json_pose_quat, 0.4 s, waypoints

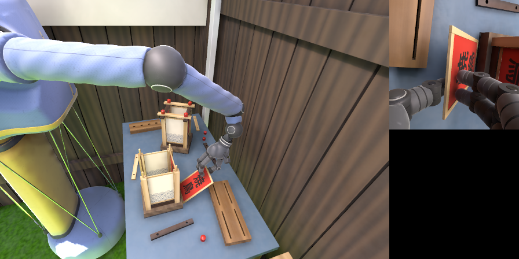R 790 -332 887, -47 -8 -88, -87 -9 48, 6, tips 0 -15 175, 15 13 176, -15 12 176. Base. Camera 574 -945 1626, 19 78 -60, 98 -21 5
{"arm": {"position": [0.790, -0.332, 0.887], "rotation": [0.195, 0.722, -0.646, -0.152], "gripper": 0.006, "thumb": [0.000, -0.015, 0.175], "index": [0.015, 0.013, 0.176], "middle": [-0.015, 0.012, 0.176]}, "base": [0.000, 0.000, 0.000]}

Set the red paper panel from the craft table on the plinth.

{"arm": {"position": [0.764, -0.336, 0.922], "rotation": [0.196, 0.721, -0.646, -0.154], "gripper": 0.000, "thumb": [0.000, -0.011, 0.175], "index": [0.015, 0.010, 0.176], "middle": [-0.015, 0.009, 0.176]}}
